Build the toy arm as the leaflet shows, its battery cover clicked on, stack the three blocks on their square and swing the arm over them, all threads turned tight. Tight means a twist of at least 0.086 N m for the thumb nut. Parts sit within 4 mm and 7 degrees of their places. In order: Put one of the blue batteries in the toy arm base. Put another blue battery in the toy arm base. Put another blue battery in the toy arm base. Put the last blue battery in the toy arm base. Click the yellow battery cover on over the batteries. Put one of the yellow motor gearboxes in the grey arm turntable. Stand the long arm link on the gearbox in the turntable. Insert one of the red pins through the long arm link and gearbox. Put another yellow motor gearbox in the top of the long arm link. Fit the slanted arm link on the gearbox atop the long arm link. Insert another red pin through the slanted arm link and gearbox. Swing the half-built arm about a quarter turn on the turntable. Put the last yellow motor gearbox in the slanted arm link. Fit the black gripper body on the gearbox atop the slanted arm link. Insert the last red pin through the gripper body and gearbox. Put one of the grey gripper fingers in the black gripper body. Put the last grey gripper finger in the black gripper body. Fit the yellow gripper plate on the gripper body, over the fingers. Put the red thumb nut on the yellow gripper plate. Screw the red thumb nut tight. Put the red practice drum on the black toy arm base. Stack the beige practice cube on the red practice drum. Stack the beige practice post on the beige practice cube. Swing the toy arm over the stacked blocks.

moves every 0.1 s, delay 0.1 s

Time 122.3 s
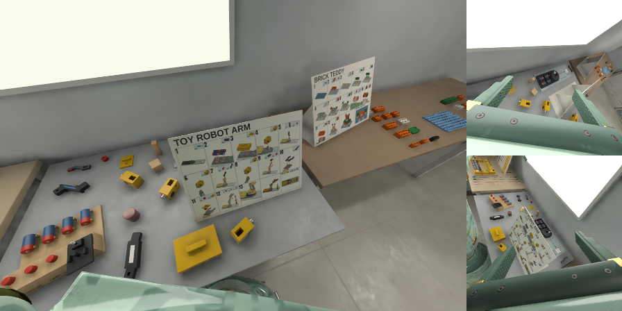C551 R569501320421552531507457590110e631527260 L374529329550559564587462468110e364535235 E507551

hold
hold
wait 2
L501512494496497501500
L502525489493495502500
L502535484490492503500
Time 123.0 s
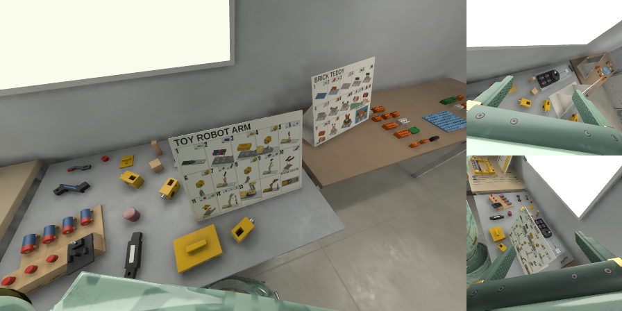C551 R569501320421552531507457590110e631527259 L374531328548561563587462470110e364535234 E507551

L502540481488491504500
L502543479486491504500e503501477
L502543479486491504500e503501480
L503544479486490505500e503501482
L503544479487490505500e503499485
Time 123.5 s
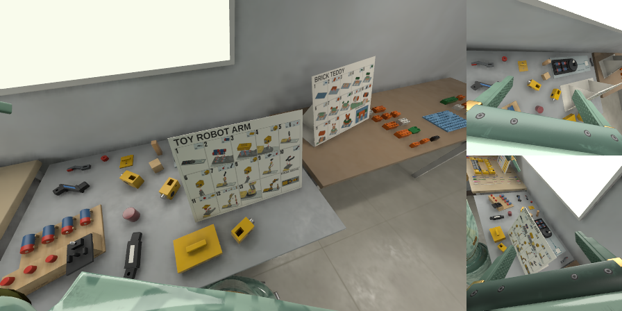C551 R569500320421552531507457590110e631527259 L375553318534577554593464494110e365535221 E507551

L502544478487491504500e503497487
L502543479486491504500e502497492
L503542479486490504500
L503543478486490504500
L503542478487491504500
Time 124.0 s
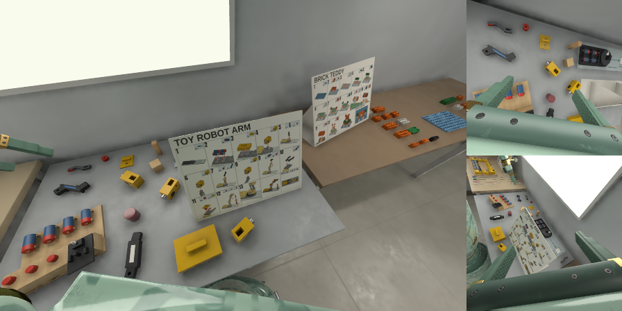C551 R569501320421552531507457590110e631527259 L377579307518591537594473520110e367534215 E507551

L503542478487491505500
L503541479487490505500e498499507
L503541479487490504500e498501512
L503540479487491504500e497500514
L504537480488492504500e497501516
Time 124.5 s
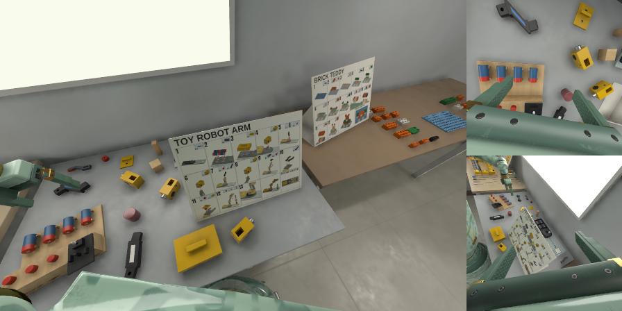C551 R569501320421552531507457590110e631527260 L378602296506599515590488543110e366532217 E507551

L503527484491493503500e497500513
L502519488493495502500e498502511
L501510494
hold
hold
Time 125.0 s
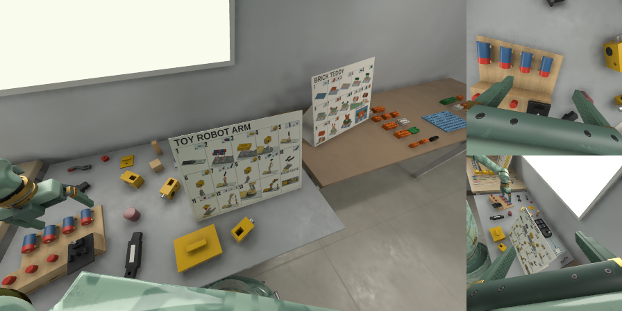C551 R569501320421552531507457590110e631527260 L380616289500600500585500553110e365533224 E507551

hold
hold
hold
L498511503500500500460
L496523506500500501460
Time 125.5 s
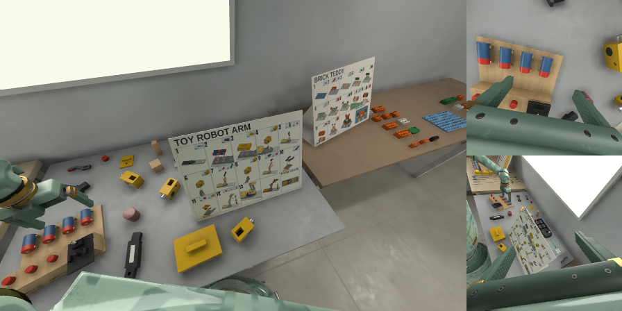C551 R569501320421552531507457590110e631527259 L380617289500600500585500553110e365533223 E507551

L495528508500501501460
L495529507501501500462
L497524504
L498519502
L499516501
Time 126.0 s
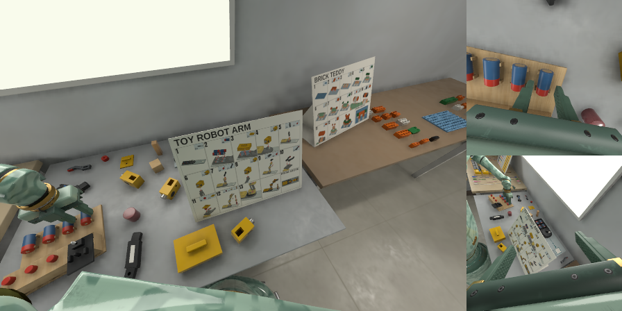C551 R569501320421552531507457590110e631527259 L377631292500600500585500552038e364536233 E507551

L500514500
L500508500
L500502499500500501500
hold
hold
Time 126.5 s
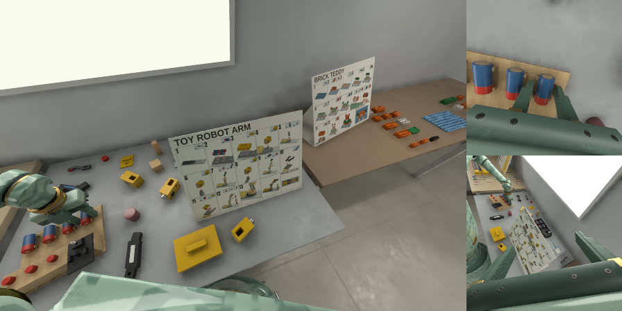C551 R569501320421552531507457590110e631527260 L377637292499600500585501552038e364537237 E507551

L500499500500500500461
hold
hold
hold
L500498500
L500488500
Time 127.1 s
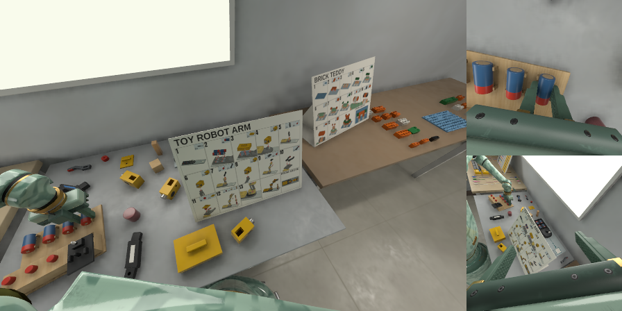C551 R569501320421552531507457590110e631527259 L377636292499600500585501552024e364537237 E507551

L501477501500499500500
L506471504500495500500
L510467508500491500500e500500491
L514463512500487500500
L517460515500483500500
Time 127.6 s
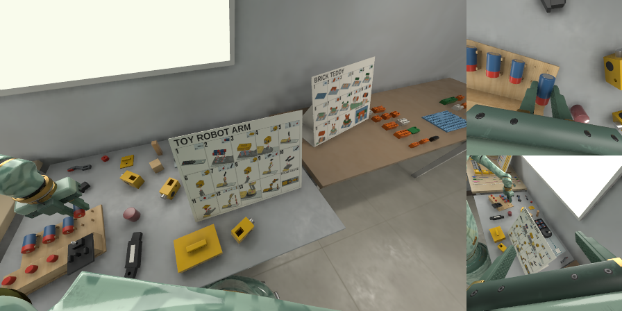C551 R569501320421552531507457590110e631527259 L380622295499600501580501561024e364536232 E507551

L522463519500482500500
L526470523499483500500
L528478525499483500500
L530486526500482500500
L533492529501482500500
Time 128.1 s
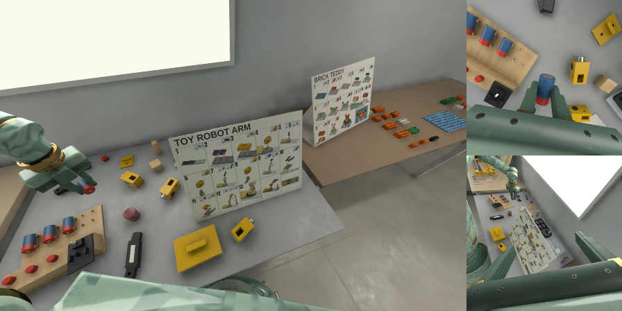C551 R569501320421552531507457590110e631527259 L394606307498600500555501584024e364536241 E507551

L535496531501483500500
L537499532500483500500
L538500532500482499500
L538499533501482499500
L537499532501483500500e522503543
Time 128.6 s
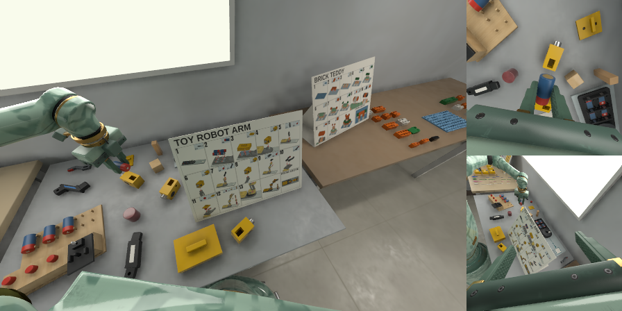C551 R569501320421553531507457590110e631527259 L414604324499600499523501597024e370540265 E507551

L536500531501483500500e524503540
L536501531501482500500e526504538
L534505529501483500500
L531509528501483500500
L530516527501483500500
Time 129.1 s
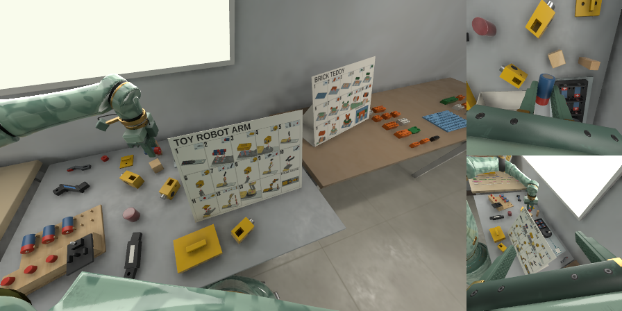C551 R569500320421552531507457590110e631527259 L433605341499600499490501600024e384542287 E507551

L529523528501484500500
L521523531501487500500
L512519535501490500500
L502512538
L496506539501499500500
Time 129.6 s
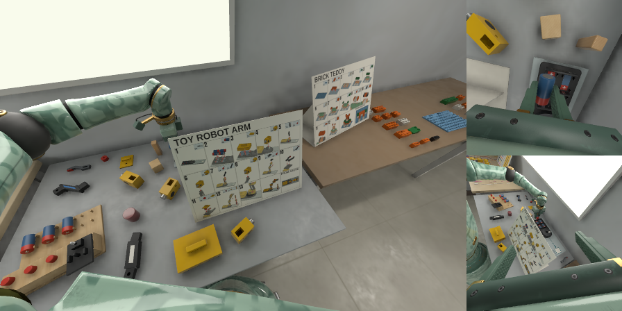C551 R569500320421553531507457590110e631527259 L445616359499600499466501594024e402549301 E507551

L494503533
L494501525
L495500513
hold
hold
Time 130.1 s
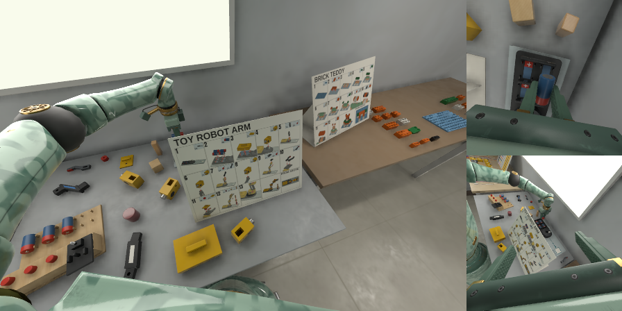C551 R569500320421552531507457590110e631527259 L443618372499600499465500594024e415550307 E507551

hold
hold
hold
L499508500
L498516500
L498519499501500499500
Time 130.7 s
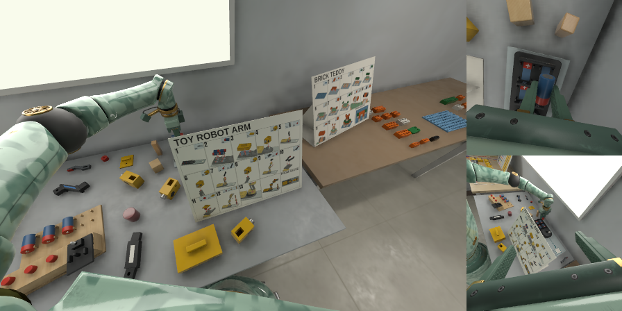C551 R569500320421552531507457590110e631527260 L442620372499600499466500594024e415551307 E507551

L498518499
L499514499
L500511499
L500509500
L500508500
